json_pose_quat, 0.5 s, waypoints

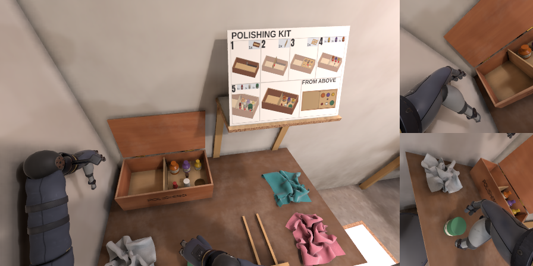R 227 -13 108, -5 -5 -100, 76 64 -7, 74, tips 15 3 124, 24 91 126, 6 91 125, -10 40 66, -22 39 59. L 528 306 278, 0 0 -100, -100 0 0, 96, tips 15 12 123, 21 -106 124, 4 -106 125, -13 -107 122, -28 -104 102. Base. Head -10 44. Camera 131 -14 809, 71 -12 -70, -17 -99 0
{"right": {"position": [0.227, -0.013, 0.108], "rotation": [0.015, -0.422, -0.906, 0.032], "gripper": 0.074, "thumb": [0.015, 0.003, 0.124], "index": [0.024, 0.091, 0.126], "middle": [0.006, 0.091, 0.125], "ring": [-0.010, 0.040, 0.066], "little": [-0.022, 0.039, 0.059]}, "left": {"position": [0.528, 0.306, 0.278], "rotation": [0.000, -0.707, 0.707, 0.000], "gripper": 0.096, "thumb": [0.015, 0.012, 0.123], "index": [0.021, -0.106, 0.124], "middle": [0.004, -0.106, 0.125], "ring": [-0.013, -0.107, 0.122], "little": [-0.028, -0.104, 0.102]}, "base": [0.000, 0.000, 0.000], "head": [-0.166, 0.770]}

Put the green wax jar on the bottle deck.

{"right": {"position": [0.226, -0.013, 0.102], "rotation": [0.015, -0.422, -0.906, 0.033], "gripper": 0.065, "thumb": [0.016, 0.011, 0.124], "index": [0.024, 0.088, 0.126], "middle": [0.006, 0.087, 0.125], "ring": [-0.010, 0.040, 0.065], "little": [-0.021, 0.039, 0.058]}}
